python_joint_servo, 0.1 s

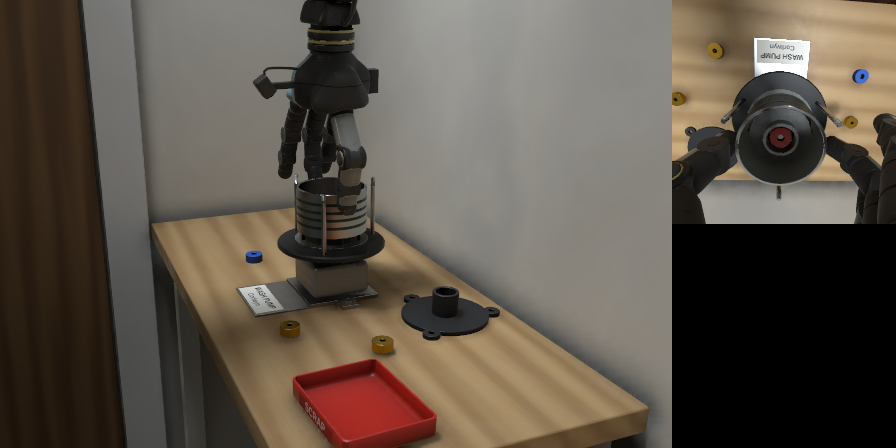R joints 12 22 6 116 0 41 -81, 627 -58 153, 1 4 -100, 26 96 4, 89, tips 0 -60 176, 30 101 174, 0 52 178, -30 104 173. Torso joints 517. Camera 51 -839 409, 57 76 -31, 80 -60 0
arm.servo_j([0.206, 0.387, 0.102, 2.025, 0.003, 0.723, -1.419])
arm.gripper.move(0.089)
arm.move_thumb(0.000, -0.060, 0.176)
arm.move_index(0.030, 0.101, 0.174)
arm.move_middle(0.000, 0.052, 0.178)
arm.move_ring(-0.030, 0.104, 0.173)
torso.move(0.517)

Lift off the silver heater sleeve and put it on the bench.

arm.servo_j([0.212, 0.339, 0.106, 2.001, 0.007, 0.797, -1.422])
arm.gripper.move(0.074)
arm.move_thumb(0.000, -0.043, 0.175)
arm.move_index(0.030, 0.099, 0.175)
arm.move_middle(0.000, 0.027, 0.175)
arm.move_ring(-0.030, 0.108, 0.170)
